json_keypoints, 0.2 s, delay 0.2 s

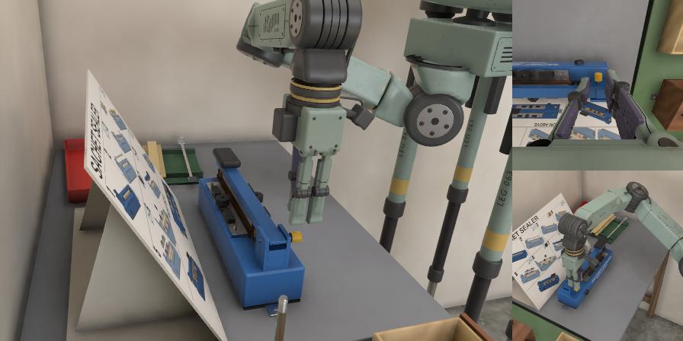R 639 160 906, 0 0 -100, 19 98 0, 25. Base. Camera 986 619 1201, -47 -79 -40, -87 48 7
{"arm": {"points": [639.2, 160.4, 1026.3, 635.0, 138.0, 906.3, 643.6, 182.3, 906.2]}, "base": [0.0, 0.0, 0.000]}

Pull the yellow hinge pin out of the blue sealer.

{"arm": {"points": [634.1, 162.7, 1004.4, 629.7, 140.4, 884.4, 638.4, 184.7, 884.4]}}
